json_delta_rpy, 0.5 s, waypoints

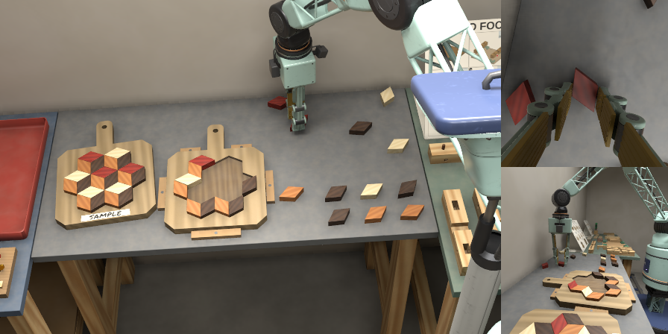R 778 448 836, 0 0 -100, -98 -18 0, 36. Base. Camera -634 521 2285, 65 3 -76, -3 -100 -6

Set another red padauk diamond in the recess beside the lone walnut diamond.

{"arm": {"position": {"x": -2.7, "y": 3.1, "z": 24.0}, "rotation": {"roll": 0.0, "pitch": 0.0, "yaw": -0.5}, "grip": 0.14}, "base": {"forward": 0.0, "left": 0.1, "turn_left": 0.0}}
